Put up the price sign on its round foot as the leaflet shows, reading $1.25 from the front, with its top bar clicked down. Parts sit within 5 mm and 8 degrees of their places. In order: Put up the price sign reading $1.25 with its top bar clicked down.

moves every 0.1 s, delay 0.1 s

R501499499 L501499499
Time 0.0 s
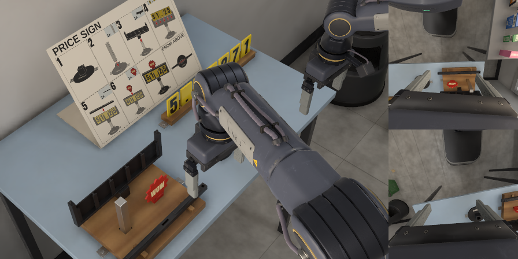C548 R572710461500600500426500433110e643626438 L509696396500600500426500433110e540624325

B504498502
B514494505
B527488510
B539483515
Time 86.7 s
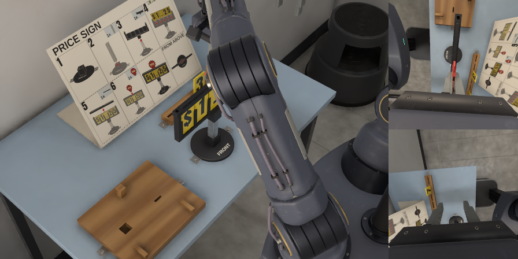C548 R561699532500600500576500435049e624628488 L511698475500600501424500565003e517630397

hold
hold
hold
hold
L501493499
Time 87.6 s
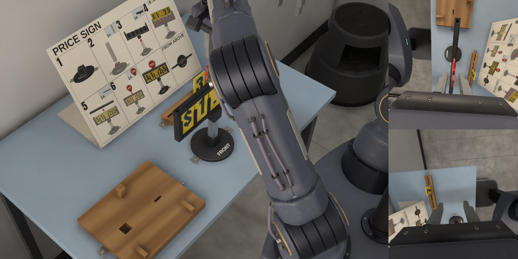C548 R561699532500600500576500435049e624628488 L511690475500600501424499565026e518629396

L494475481500500500513
L487484467
L483490456500500500510
L481494450
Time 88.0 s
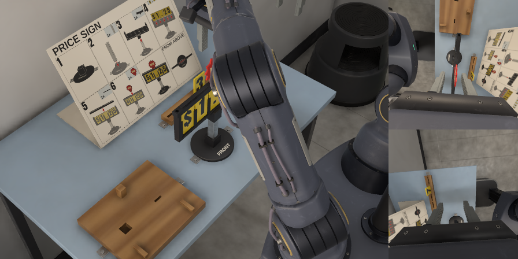C548 R561699532500600500576500435049e624628488 L508681465500600501424499565046e519627389

L480496448500500500510
L480497449
L481497450499500500508
L482497452
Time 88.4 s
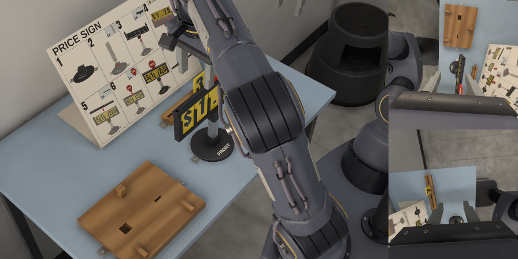C548 R561699532500600500576500435049e624628488 L499679443500600502424499566066e523624370

L484497457500500500503
L488498468
L493499480
L497499491
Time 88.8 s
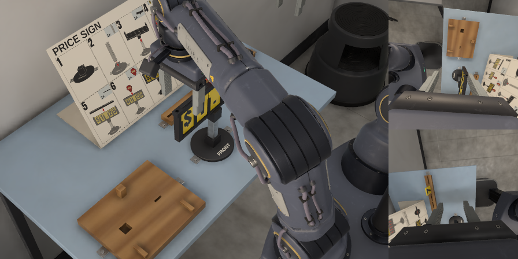C548 R561699532500600500576500435049e624628488 L493679427500600502424499566070e529624358

hold
hold
hold
hold
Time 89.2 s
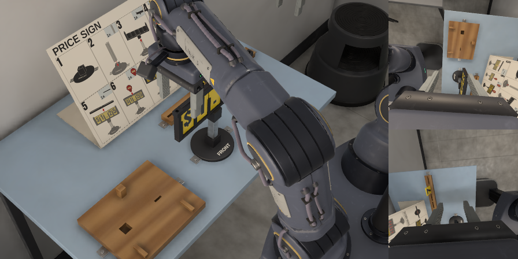C548 R561699532500600500576500435049e624628488 L492679426500600501424499565070e530624357

hold
L501500500
hold
hold
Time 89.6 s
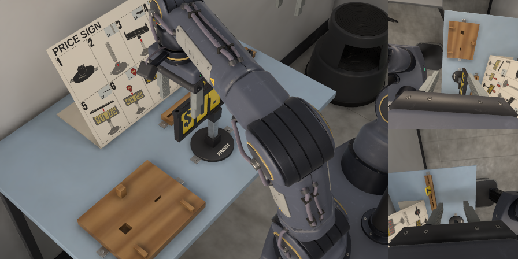C548 R561699532500600500576500435049e624628488 L492679426500600501424499565070e530624357

L501499499
hold
hold
hold
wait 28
done
